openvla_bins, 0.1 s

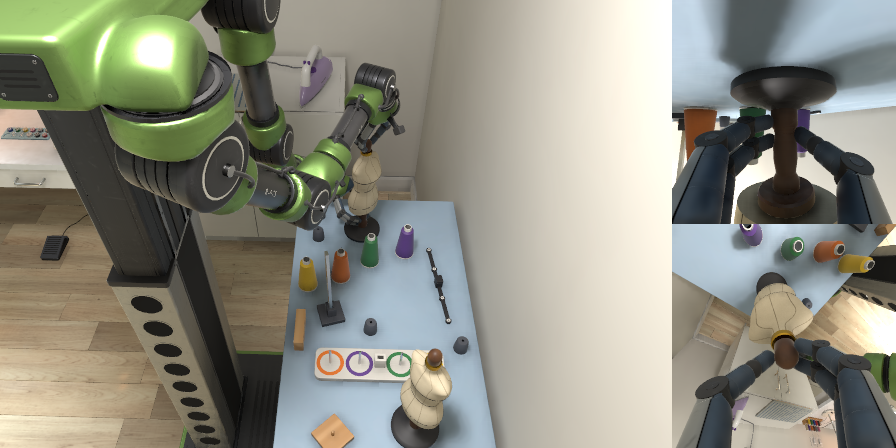R 84 -214 1364, -25 56 79, -75 41 -52, 20, tips 0 -18 145, 12 20 147, -12 17 147. L 75 -21 1578, 57 81 -13, 80 -51 32, 19, tips 0 19 145, 12 -19 145, -12 -15 146. Base. Camera 1977, 0 -68 -74

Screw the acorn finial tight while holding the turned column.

128 128 128 128 133 133 5 128 135 126 128 125 126 128 125 126 128 128 128 128 128 128 8 128 128 128 128 128 128 128 128 128 128 128 128
